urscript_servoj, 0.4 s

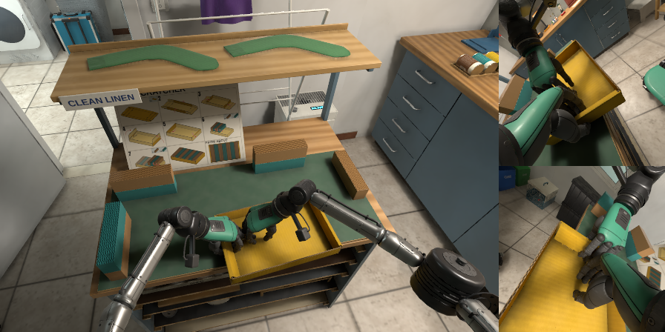R joints 72 11 -68 58 88 -65 -49, 565 51 890, 1 -1 -100, 9 100 -1, 20, tips 14 28 125, 21 64 125, 4 63 125, -12 65 121, -27 67 109. L joints 71 41 -71 72 105 -68 -63, 549 150 889, -1 -1 -100, -9 100 -1, 25, tips 15 -31 124, 21 -70 125, 4 -71 125, -12 -72 121, -28 -90 109. Torso joints 279. Base. Camera 183 163 1643, 66 -14 -74, -20 -98 1
servoj([1.2492, 0.1952, -1.1862, 1.0060, 1.5275, -1.1343, -0.8510]) # right
rq_move(201) # right
set_thumb([0.014, 0.028, 0.125]) # right
set_index([0.021, 0.064, 0.125]) # right
set_middle([0.004, 0.063, 0.125]) # right
set_ring([-0.012, 0.065, 0.121]) # right
set_little([-0.027, 0.067, 0.109]) # right
servoj([1.2339, 0.7116, -1.2359, 1.2596, 1.8356, -1.1835, -1.1064]) # left
rq_move(190) # left
set_thumb([0.015, -0.031, 0.124]) # left
set_index([0.021, -0.070, 0.125]) # left
set_middle([0.004, -0.071, 0.125]) # left
set_ring([-0.012, -0.072, 0.121]) # left
set_little([-0.028, -0.090, 0.109]) # left
set_torso([0.279])
set_base([0.000, 0.000, 0.0000])

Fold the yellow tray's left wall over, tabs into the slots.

servoj([1.2324, 0.1874, -1.1915, 0.9851, 1.5236, -1.1204, -0.8694]) # right
rq_move(202) # right
set_thumb([0.018, 0.031, 0.124]) # right
set_index([0.021, 0.066, 0.126]) # right
set_middle([0.004, 0.067, 0.126]) # right
set_ring([-0.013, 0.065, 0.122]) # right
servoj([1.2338, 0.6948, -1.2462, 1.2397, 1.8278, -1.1878, -1.1077]) # left
rq_move(243) # left
set_thumb([0.020, -0.062, 0.110]) # left
set_index([0.020, -0.058, 0.122]) # left
set_middle([0.004, -0.066, 0.123]) # left
set_ring([-0.012, -0.069, 0.121]) # left
set_little([-0.028, -0.087, 0.110]) # left
set_base([0.000, 0.000, 0.0001])
